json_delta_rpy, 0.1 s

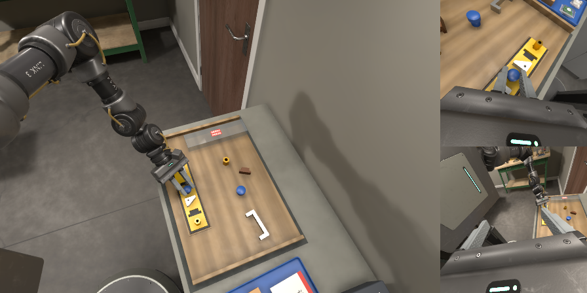R 374 -42 466, -51 79 -34, 85 52 -5, 110. L 360 397 46, 48 -57 -67, -77 -64 0, 24. Camera 395 80 799, 11 52 -85, 99 -15 4

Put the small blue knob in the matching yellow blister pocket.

{"left": {"position": {"x": -0.6, "y": -0.9, "z": 0.0}, "grip": 0.00}}
